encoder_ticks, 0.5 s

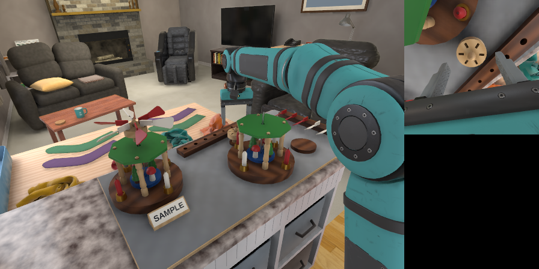R joints 32 11 86 0 84 12, 663 -371 973, 0 0 -100, 69 73 0, 79. Camera 177 256 1350, 64 -60 -48, -70 -71 -5
2409,2169,3022,2049,3001,2181,79

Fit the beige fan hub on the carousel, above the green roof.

2408,2171,3066,2048,2950,2187,79
